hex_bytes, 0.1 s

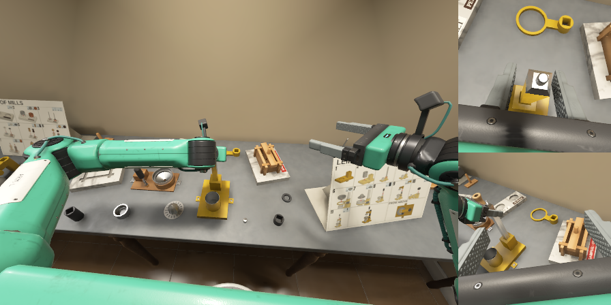R 244 273 324, -57 34 75, 80 1 61, 110. L -60 476 454, 5 73 68, 100 0 -7, 42. Base. Camera 702, 0 72 70, 100 0 0

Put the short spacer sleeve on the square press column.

82582D8297EF77C7FE1787F98117257F67FF80C979800800800
